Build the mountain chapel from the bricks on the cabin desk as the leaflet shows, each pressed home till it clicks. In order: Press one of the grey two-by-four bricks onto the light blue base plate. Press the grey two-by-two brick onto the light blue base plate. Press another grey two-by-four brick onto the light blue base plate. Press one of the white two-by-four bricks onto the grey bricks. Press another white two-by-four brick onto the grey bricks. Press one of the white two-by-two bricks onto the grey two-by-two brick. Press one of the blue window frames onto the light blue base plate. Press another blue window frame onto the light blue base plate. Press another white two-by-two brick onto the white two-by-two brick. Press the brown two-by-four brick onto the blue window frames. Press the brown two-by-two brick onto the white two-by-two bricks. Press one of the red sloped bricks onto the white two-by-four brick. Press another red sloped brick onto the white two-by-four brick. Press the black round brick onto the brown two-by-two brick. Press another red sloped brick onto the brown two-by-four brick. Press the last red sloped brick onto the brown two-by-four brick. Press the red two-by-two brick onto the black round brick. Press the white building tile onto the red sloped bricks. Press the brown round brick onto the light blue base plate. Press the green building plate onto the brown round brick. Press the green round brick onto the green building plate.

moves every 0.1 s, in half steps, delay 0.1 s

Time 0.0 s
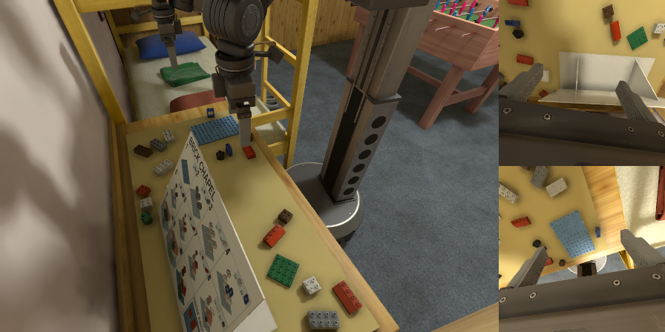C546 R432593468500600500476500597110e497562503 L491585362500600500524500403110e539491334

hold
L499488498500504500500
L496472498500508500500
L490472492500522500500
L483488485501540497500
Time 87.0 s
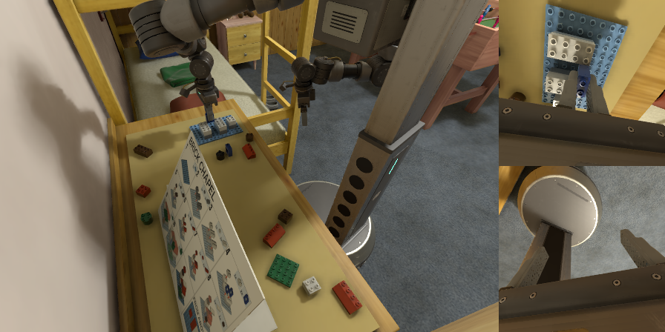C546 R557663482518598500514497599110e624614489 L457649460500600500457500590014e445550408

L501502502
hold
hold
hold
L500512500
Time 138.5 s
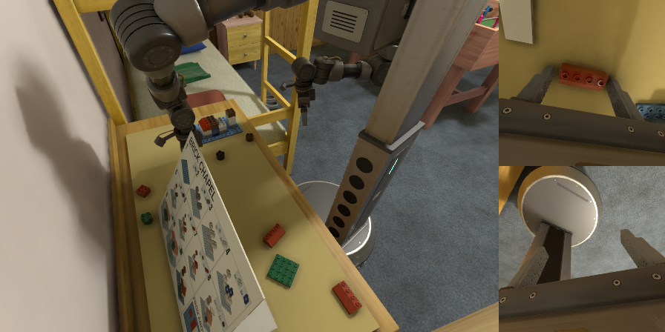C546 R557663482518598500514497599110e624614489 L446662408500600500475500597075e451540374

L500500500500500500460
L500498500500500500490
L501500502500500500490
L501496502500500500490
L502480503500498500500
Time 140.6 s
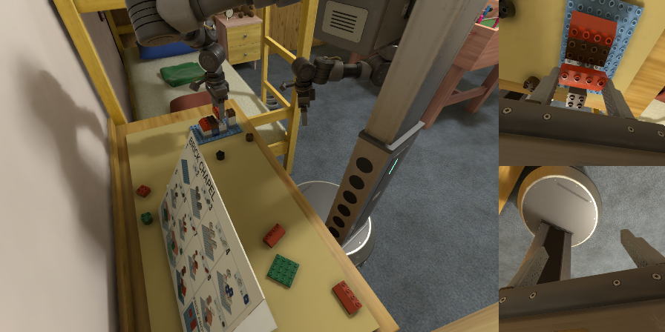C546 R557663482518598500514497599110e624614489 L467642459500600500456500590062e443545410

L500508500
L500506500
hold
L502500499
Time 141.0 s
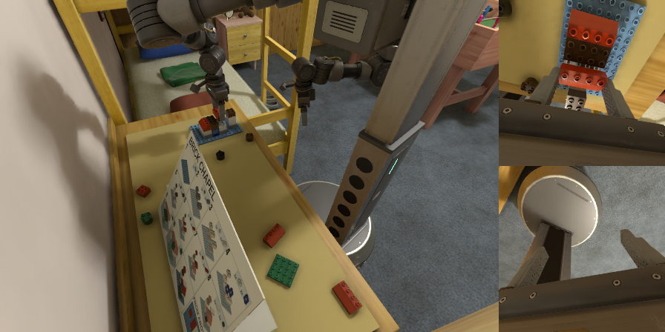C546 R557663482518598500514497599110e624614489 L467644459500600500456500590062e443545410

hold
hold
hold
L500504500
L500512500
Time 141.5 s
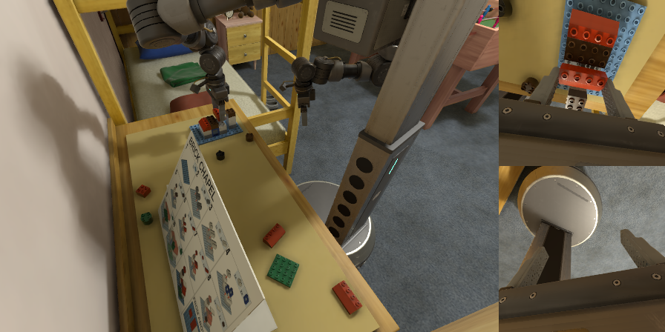C546 R557663482518598500514497599110e624614489 L467644459500600500456500590062e444546410

L500520500
L500524500
L498520501
L497514499
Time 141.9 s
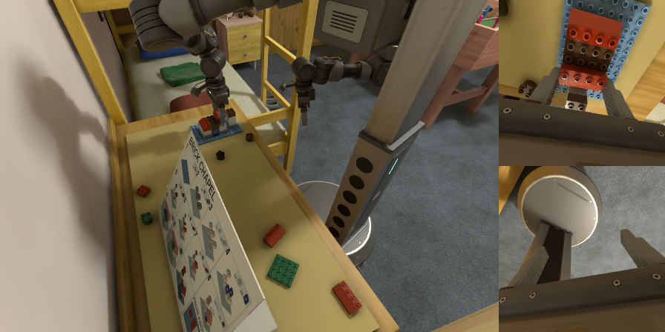C546 R557663482518598500514497599110e624614489 L467648459500600500456500590062e444548411

L500508500
L500504500
L500504500
L500504500
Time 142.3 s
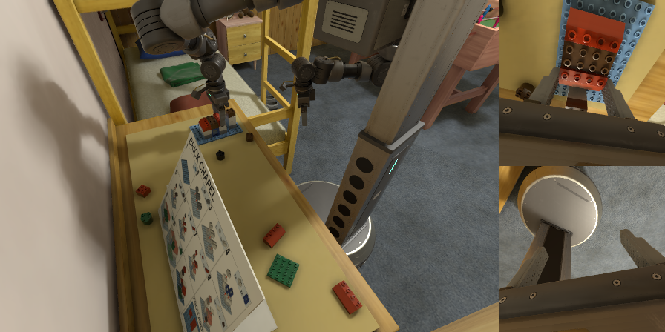C546 R557663482518598500514497599110e624614489 L466649459500600500456500590062e444549411

L500508500
L500516500
L500522500
L500528500
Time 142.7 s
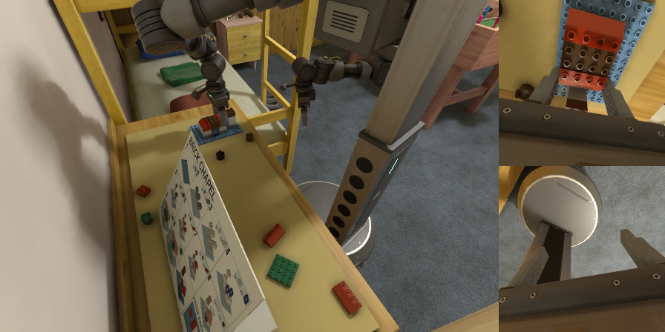C546 R557663482518598500514497599110e624614489 L466650459500600500456500590062e445549411

hold
L500524500
hold
hold
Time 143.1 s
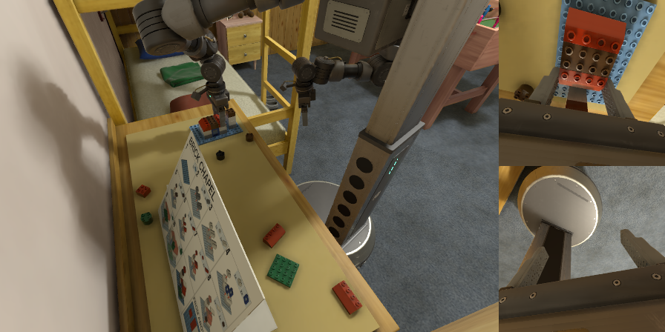C546 R557663482518598500514497599110e624614489 L466650459500600500456500590062e445550411

L500512500
L500504500500500500510
L500500500500500500508
hold
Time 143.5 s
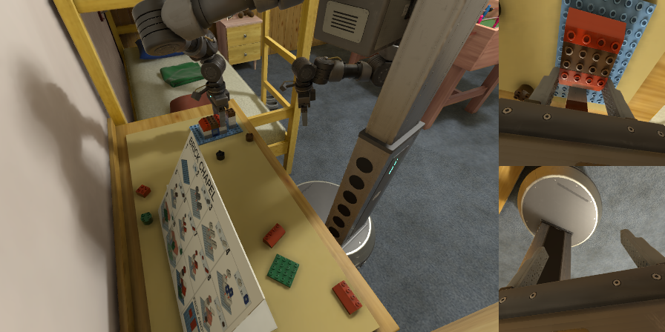C546 R557663482518598500514497599110e624614489 L466650459500600500456500590062e445550411

hold
L502498499
L500480500
L499458496500500500495
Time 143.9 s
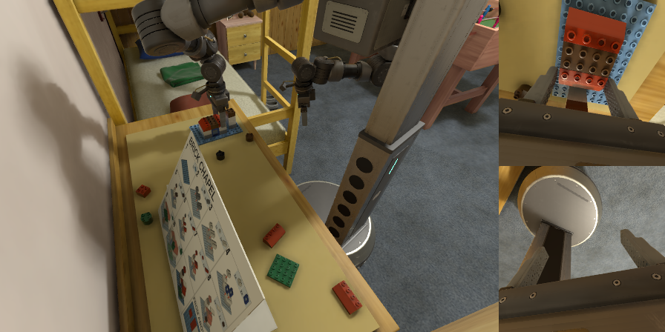C546 R557663482518598500514497599110e624614489 L467650459500600500456500590070e444549411

L502442474500496500500
L505436448500492500495e491454448
L506446421500488500500
L508462405500486500495
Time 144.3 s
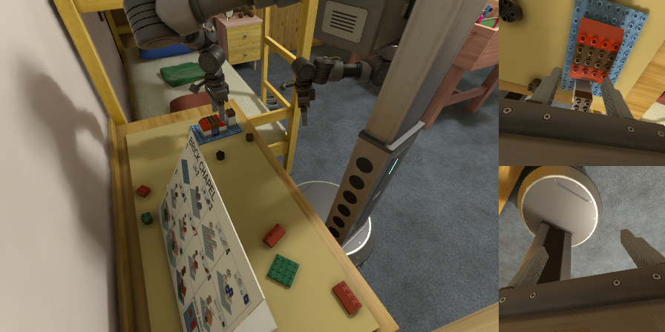C546 R557663482518598500514498599110e624614489 L467638452500600500453500588060e443540400

L508490395499484498500
L508514398499484498496
L505544409500486500500
L507564425500486500500
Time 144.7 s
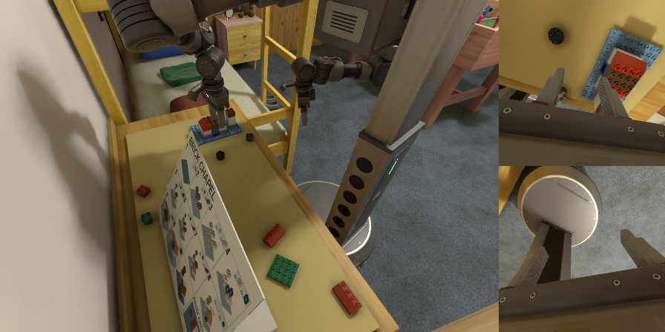C546 R557663482518598500514497599110e624614488 L468637431500600500443500582051e447538381

L505570443500488500500
L502564457500490500500
L500548476500494500500
L500532490500496500500
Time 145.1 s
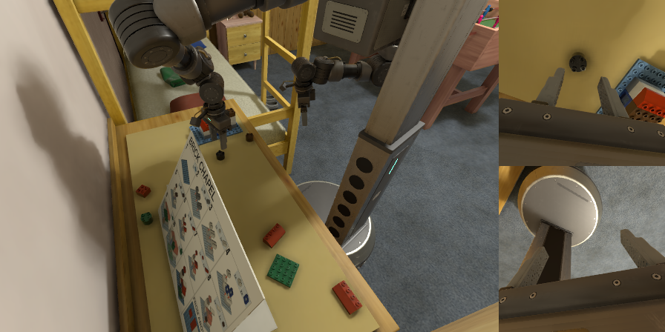C546 R557663482518598500514497599110e624614488 L469651419500600500437500578051e450541376

L501516497
hold
hold
hold
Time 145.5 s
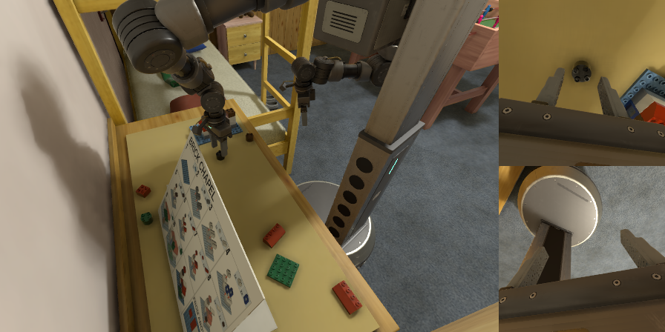C546 R557663482518598500514497599110e624614489 L469654419500600500436500577051e450542376

L500518500
L503534501
L503536501
L500528500e497512514
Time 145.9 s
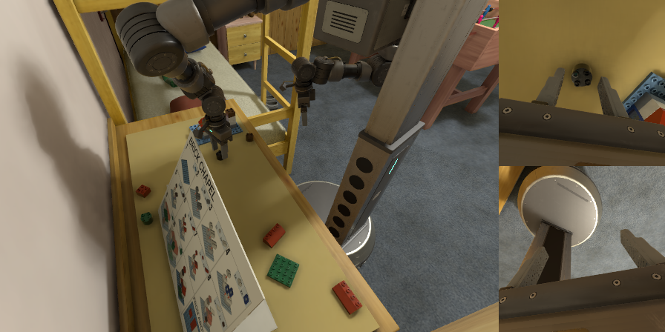C546 R557663482518598500514497599110e624614489 L469659419500600500436500577051e450546378

L500514500
hold
hold
L502500499500500500460
L500500500500500500460
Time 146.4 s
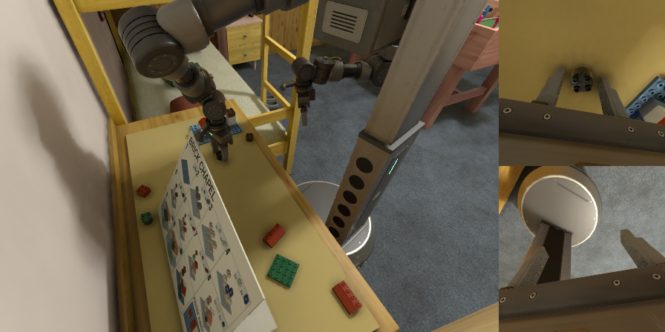C546 R557663482518598500514497599110e624614489 L469661419500600500436500577051e450546379

L500500500500500500460
L501500502500500500460
hold
hold
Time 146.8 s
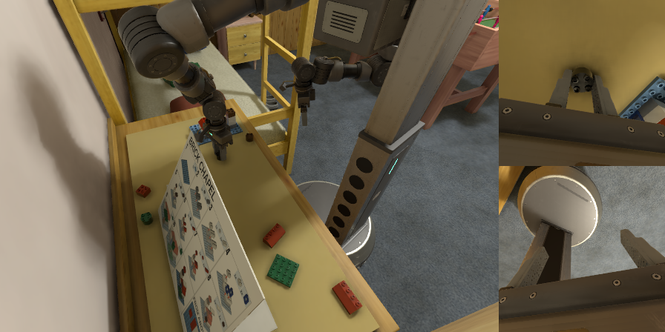C546 R557663482518598500514497599110e624614489 L469661419500600500436500577030e450546379

L499488503500502500500
L501470509500504500500
L505450528500512500500
L511436551500522500500
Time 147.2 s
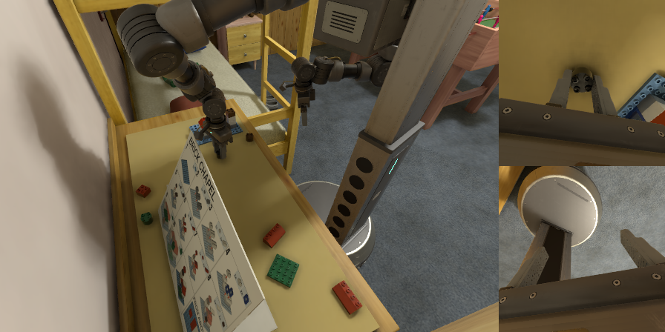C546 R557663482518598500514497599110e624614489 L470657420500600500438500578030e449544379

L511428570500530500500
L513428579500534500500
L514434585498534501500
L516444591498534501500
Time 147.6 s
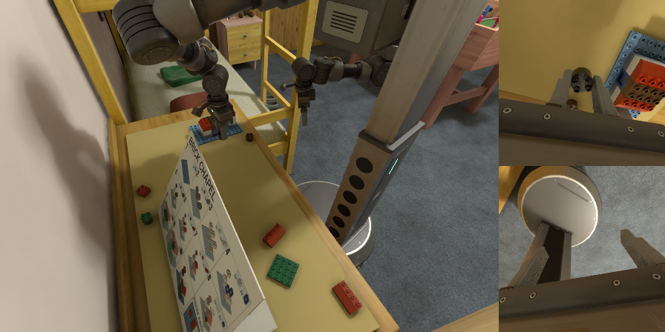C546 R557663482518598500514497599110e624614489 L472645432500600501453500588030e447542386

L517460595500534500500e483496609
L517476600500534500500
L517490595500532500500
L517498581499526498500
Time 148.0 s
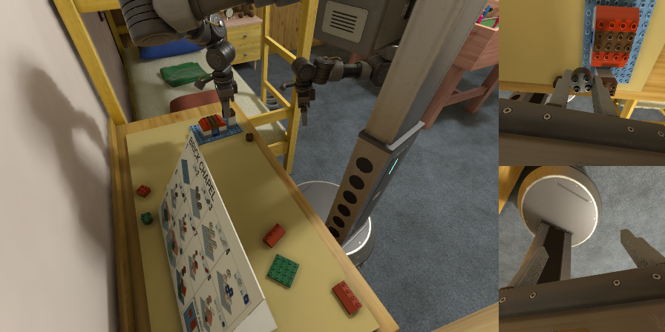C546 R557663482518598500514497599110e624614489 L476635454500600500479500598030e443542412

L512506557500518500500
L505512525
L501514504
L499512498
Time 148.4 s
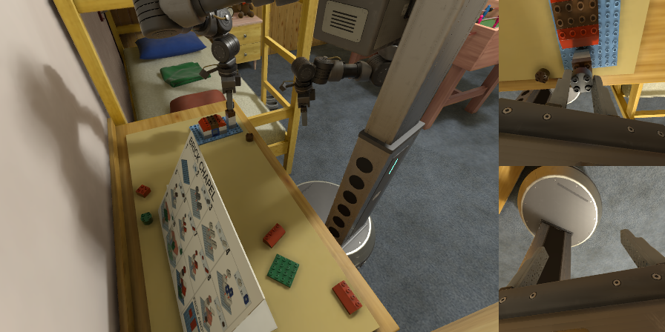C546 R557663482518598500514497599110e624614489 L478637464500600500490500599030e443544420

L499508498
hold
hold
hold
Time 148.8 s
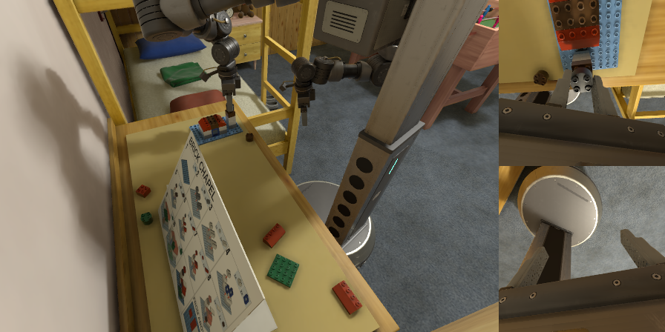C546 R557663482518598500514497599110e624614489 L477638464500600500490500599030e444545420

hold
L500502500
L498504501
L499506503
L501506502
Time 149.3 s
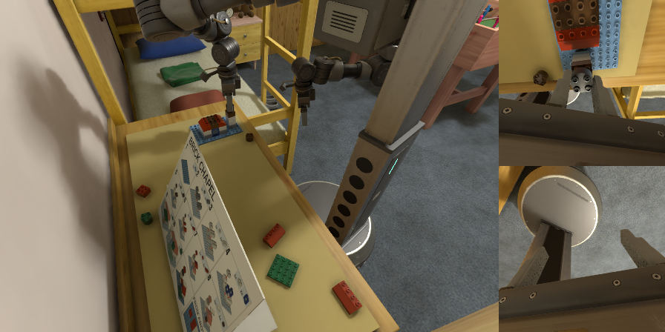C546 R557663482518598500514497599110e624614489 L477639464500600500489500599030e444545420

hold
L500504500
L500508500
L500514500
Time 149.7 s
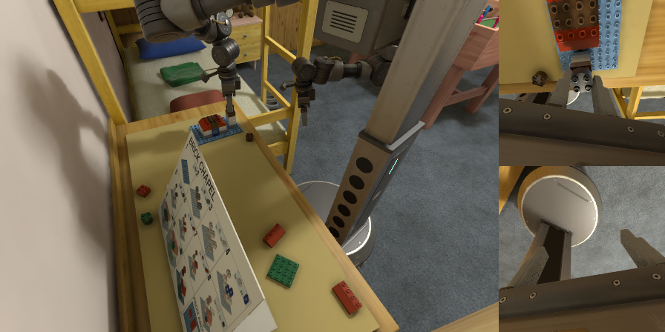C546 R557663482518598500514497599110e624614489 L477640464500600500489500599030e444546420

L502518499
L502520499
L500520500
hold
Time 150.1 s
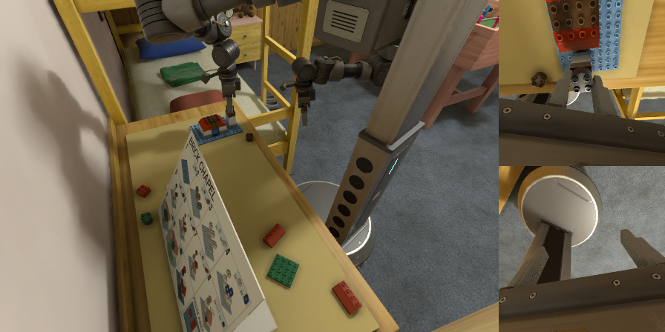C546 R557663482518598500514497599110e624614489 L477641464500600500489500599030e444546420

hold
hold
L501510497
L501502497500500500510
L500500500499500498508
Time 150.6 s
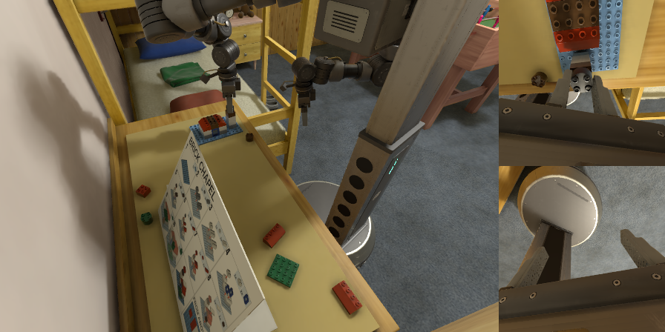C546 R557663482518598500514497599110e624614489 L477641464500600500489500599030e444546420

hold
L502500499
L502496499
L500476500
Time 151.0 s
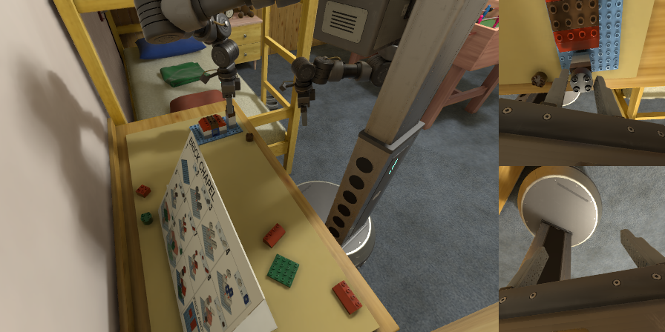C546 R557663482518598500514497599110e624614489 L477641464500600500490500599038e444546420

L501458494500500500526
L509456460501498502500e487460475
L518466424500494500540e488458450
L524478401500490500500e493476427
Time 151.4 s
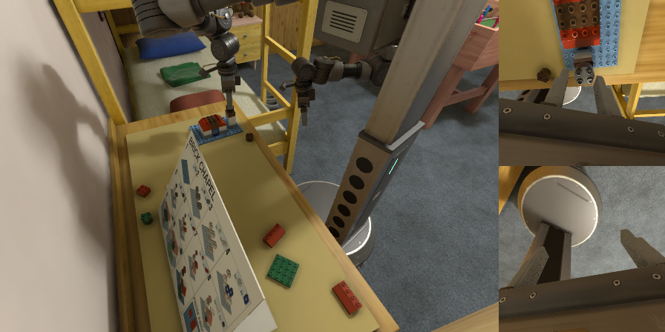C546 R557663482518598500514498599110e624614489 L478633459500600500488500599049e442539415

L529492393500490500525e501494417
L529506390500492500500e508504409
L530510395499494498500
L531512396499494498500
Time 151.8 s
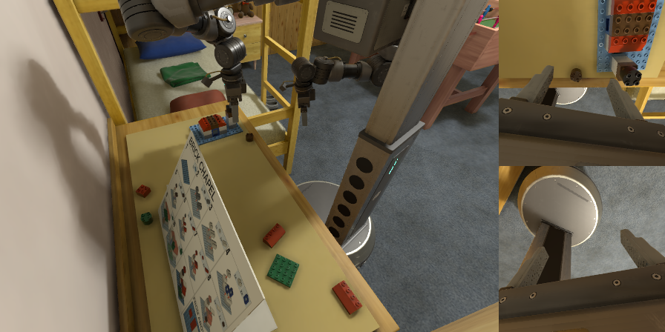C546 R557663482518598500514497599110e624614488 L484632437500600500482500598081e443539396

L532514395500494500500
L531514394500494500500
L532514395500494500500
L532514398500494500500
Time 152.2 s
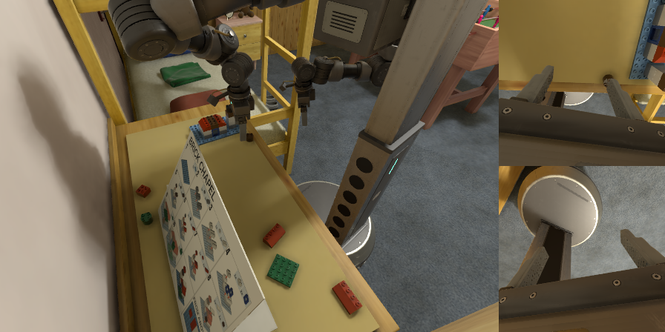C546 R557663482518598500514497599110e624614488 L490635415500600500478500597081e450538373

L533514400500494500500
L531514404500494500500
L529512408500494500500
L529512412502494499500
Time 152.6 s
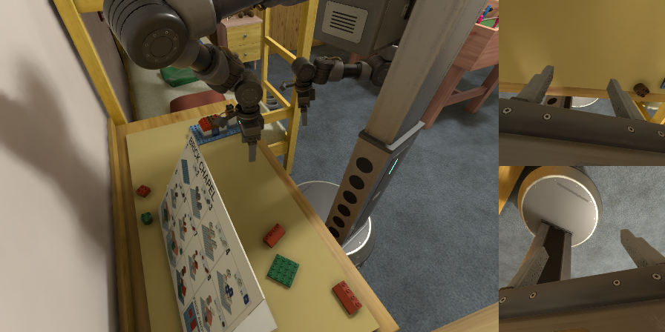C546 R557663482518598500514497599110e624614488 L497638395500600499473501596081e460529355

L533512414502496499500
L537512416503496501500
L542512416501494502500
L545512413501494502500
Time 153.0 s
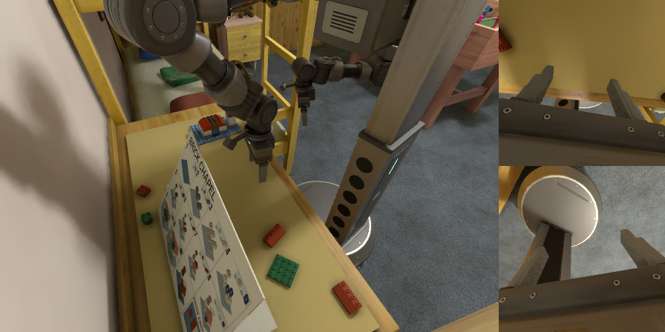C546 R557663482518598500514497599110e624614488 L505640376501600500470500595081e463526350

L550512410500494500500e508542497
L554512409e519550489
L560512403500494500500e529560485
L567512396501492502500e537566477
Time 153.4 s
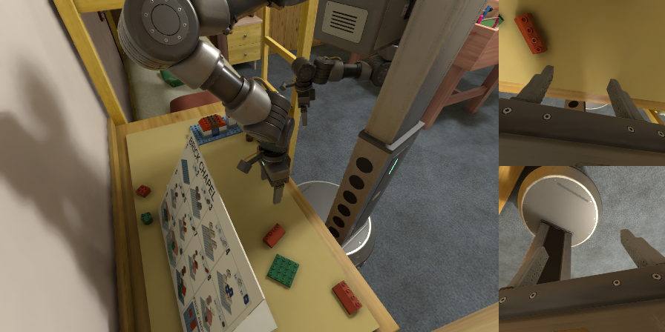C546 R557663482518598500514497599110e624614488 L513643362501600500467500594081e465532350

L563512404501494502500e544558472
L561512405498494501500
L558512407498494501500
L559512409498494501500e558542468
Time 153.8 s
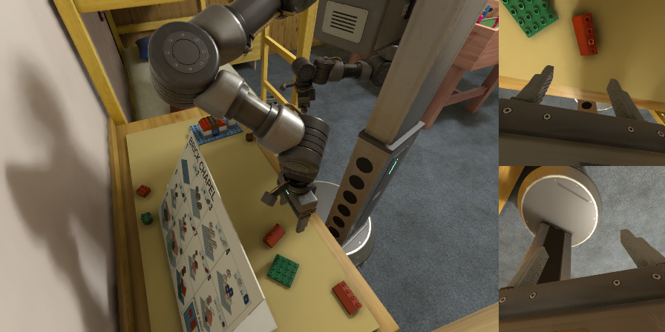C546 R557663482518598500514497599110e624614488 L528646338500600500462500593081e476547343

L559512409500494500500
L560512408500494500500
L557514410498494501500e571524466
L555514411497496499500
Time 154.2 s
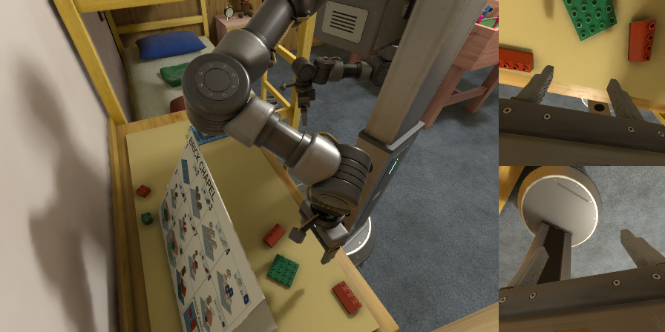C546 R557663482518598500514497599110e624614488 L540648319500600501458499591081e490554336

L553512415497496499500
L549514423
L543516432
L529516454
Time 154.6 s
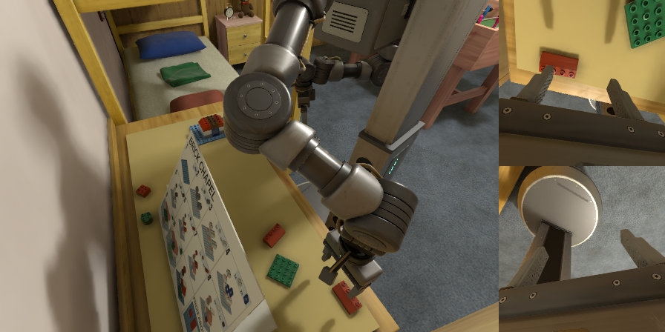C546 R557663482518598500514497599110e624614489 L549651304500600500456500590081e502557332

L516516474
L505510489
hold
L500500500
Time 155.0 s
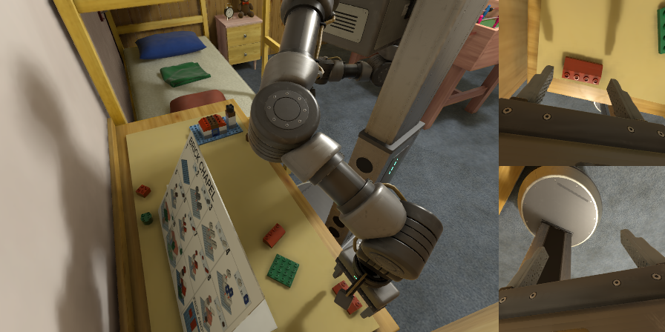C546 R557663482518598500514497599110e624614489 L553654297500600500456500590081e510559330

hold
hold
hold
L499518503
L499536503
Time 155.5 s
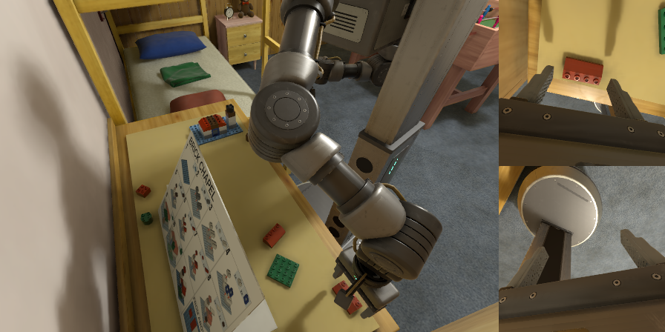C546 R557663482518598500514497599110e624614489 L553654297500600500456500590081e510560330

L499540503
L500530500
L500516500
hold
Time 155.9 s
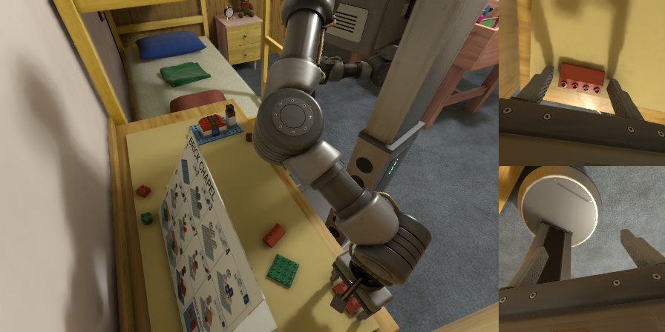C546 R557663482518598500514497599110e624614489 L553661297500600500456500590081e512563331

hold
L500498500500500500460
L500500500500500500460
L500500500500500500460
hold
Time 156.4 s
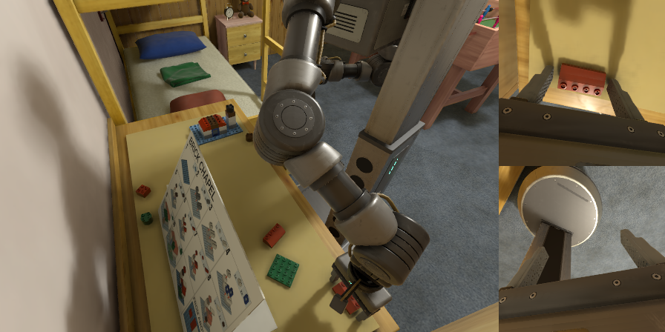C546 R557663482518598500514497599110e624614489 L553662297500600500456500590075e512563331

L500498500500500500460
L500498500500500500490
L499496503500500500490
L493484512500500500490
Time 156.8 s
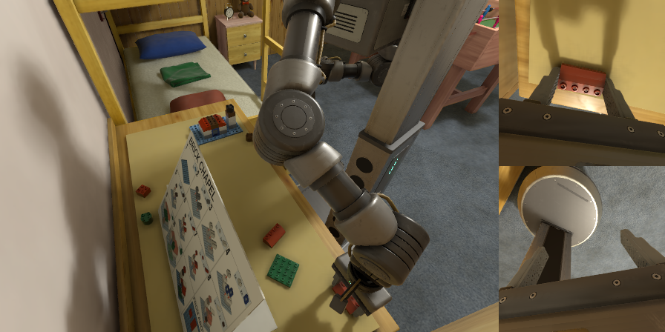C546 R557663482518598500514497599110e624614489 L553662297500600500456500590063e512562331

L485472525
L469470553e437486514
L452474579e418484525
L443478590
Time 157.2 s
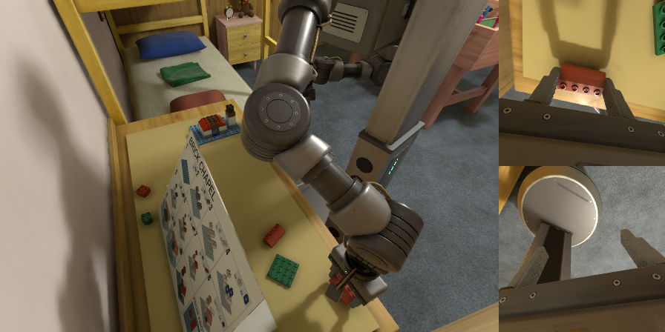C546 R557663482518598500514497599110e624614489 L549657305500600499456500590063e500559334

L443480590
L444480592
L446480591
L445480589
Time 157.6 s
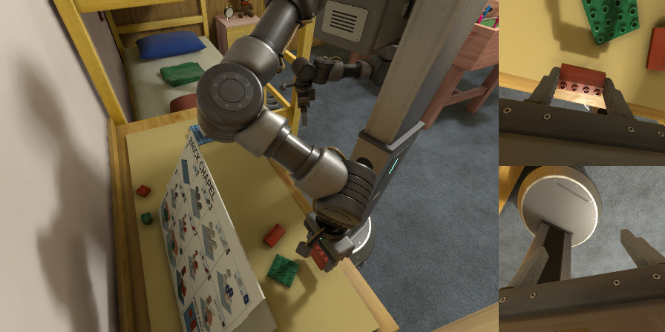C546 R557663482518598500514497599110e624614489 L537652324500600499456501590063e484552339

L445480589
L443480590
L445480589
L445480589
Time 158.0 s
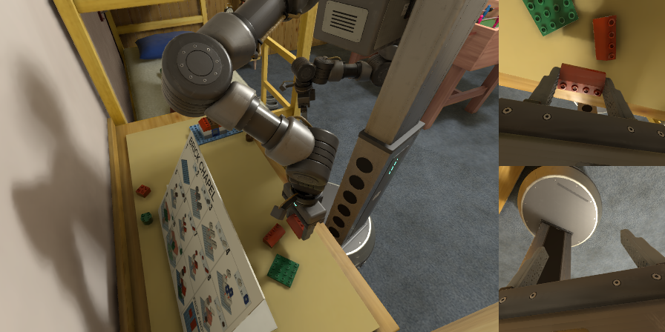C546 R557663482518598500514497599110e624614489 L525648342500600499456501590063e473542344

L445480589
L444480592
L444480592
L445482589
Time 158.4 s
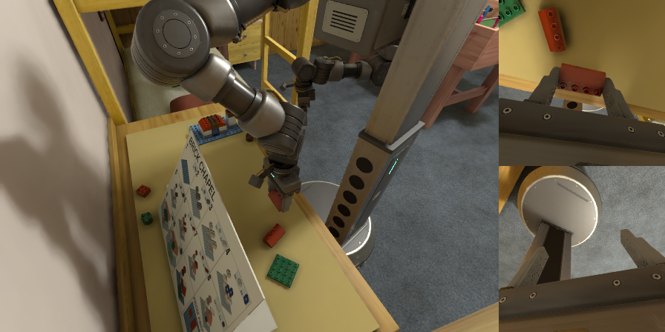C546 R557663482518598500514497599110e624614489 L514644361500600500456500590063e466532349

L446486588
L447490585
L449492581
L452494579
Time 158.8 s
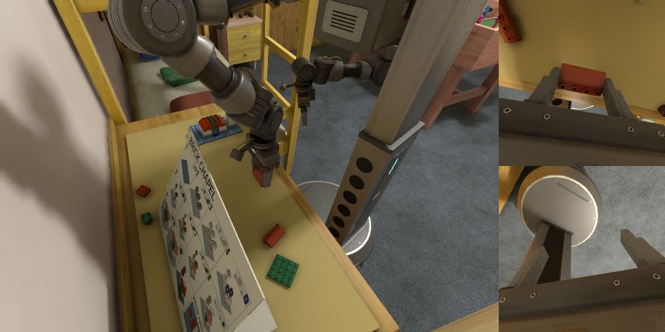C546 R557663482518598500514497599110e624614489 L502641379500600500456500590063e462526352

L452496579
L452500579
L449500578
L448500579
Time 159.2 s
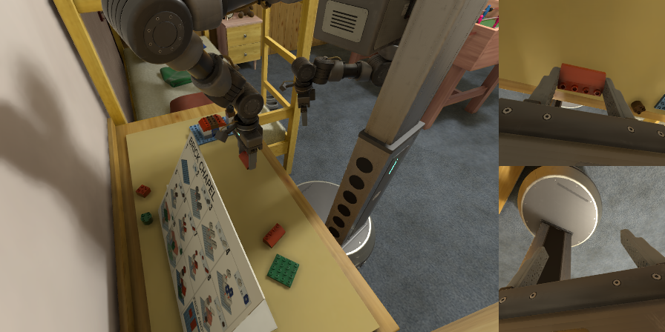C546 R557663482518598500514497599110e624614489 L492641396500600501456500590063e460531356

L446500583
L446500588e475558556
L445500589
L443500590
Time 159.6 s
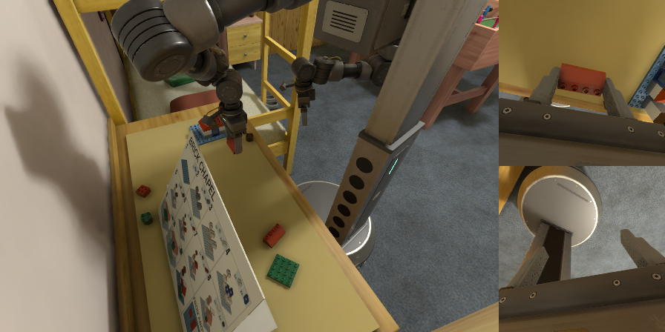C546 R557663482518598500514497599110e624614489 L481640414500600500456500590063e455543366

L443500590
L444500592
L445500589e479528575
L444500592e474510579
